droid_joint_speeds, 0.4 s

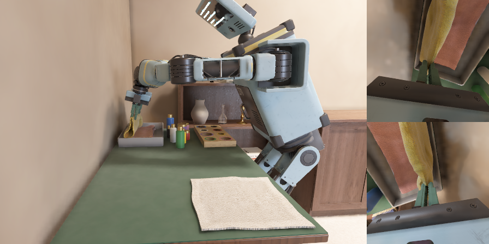R joints 125 26 -111 74 93 -65 -46, 653 -177 128, 24 2 -97, 97 8 24, 6. L joints 113 2 -91 59 -105 81 -26, 638 -4 130, 25 2 -97, -96 -9 -25, 6. Torso joints 410. Base. Camera 390 1104 338, 0 -98 -21, -100 0 0

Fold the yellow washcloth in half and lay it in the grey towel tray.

[0.00, 0.10, -0.12, 0.28, -0.09, 0.13, 0.20, 0.94, -0.08, 0.09, -0.06, 0.28, -0.07, -0.02, 0.22, 0.93, 0.003, 0.000, 0.000, 0.000]
